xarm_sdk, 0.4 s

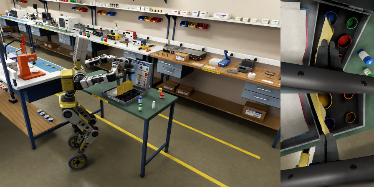R 428 -99 168, 11 -16 -98, 55 -81 19, 2. L 583 6 166, 10 -16 -98, 55 -81 19, 2. Base. Camera 6 -1975 1019, 30 85 -44, 95 -31 5
right.set_servo_cartesian([428.2, -99.2, 168.0, 168.8, -0.1, 34.1])
right.set_gripper_position(18)
left.set_servo_cartesian([582.7, 6.0, 166.2, 169.3, 0.2, 34.1])
left.set_gripper_position(17)
base.move(0.0, 0.0, 0.0)

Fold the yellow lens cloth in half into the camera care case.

right.set_servo_cartesian([427.1, -93.0, 151.8, 165.0, 0.0, 33.6])
right.set_gripper_position(10)
left.set_servo_cartesian([582.2, 11.1, 150.3, 165.2, -0.3, 33.8])
left.set_gripper_position(0)
base.move(-0.2, 0.0, 0.0)
